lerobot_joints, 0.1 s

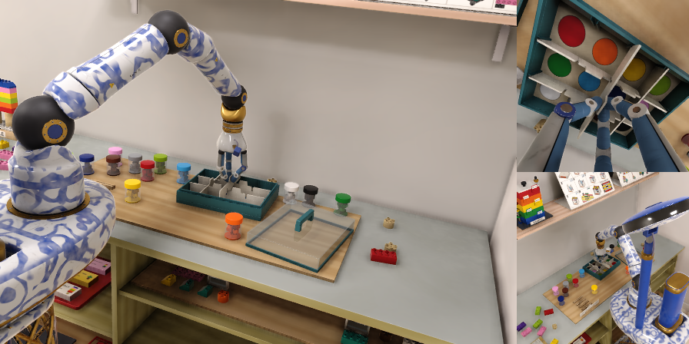R joints 24 52 10 78 -12 49 -104, 595 -178 83, 2 -2 -100, -7 100 -2, 0, tips 0 -9 146, 6 4 146, -5 4 146. Torso joints 576. Base. Camera -629 -697 625, 88 31 -36, 36 -93 10
{"j1.pos": 24.2, "j2.pos": 52.5, "j3.pos": 10.2, "j4.pos": 78.3, "j5.pos": -12.0, "j6.pos": 48.9, "j7.pos": -104.4, "grip.pos": 0, "thumb_x.pos": 0.0, "thumb_y.pos": -9.0, "thumb_z.pos": 146.5, "index_x.pos": 5.7, "index_y.pos": 4.1, "index_z.pos": 145.8, "middle_x.pos": -4.8, "middle_y.pos": 4.1, "middle_z.pos": 145.6, "t1.pos": 576.5, "forward.pos": 0.0, "left.pos": 0.0, "turn_left.pos": 0.0}

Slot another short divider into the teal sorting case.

{"j1.pos": 24.2, "j2.pos": 52.5, "j3.pos": 10.2, "j4.pos": 78.3, "j5.pos": -12.0, "j6.pos": 48.8, "j7.pos": -104.4, "grip.pos": 12, "thumb_x.pos": 0.0, "thumb_y.pos": 10.6, "thumb_z.pos": 134.8, "index_x.pos": -16.2, "index_y.pos": -8.9, "index_z.pos": 128.1, "middle_x.pos": 16.9, "middle_y.pos": -9.9, "middle_z.pos": 127.8, "t1.pos": 576.3, "forward.pos": 0.2, "left.pos": 0.1, "turn_left.pos": 0.0}
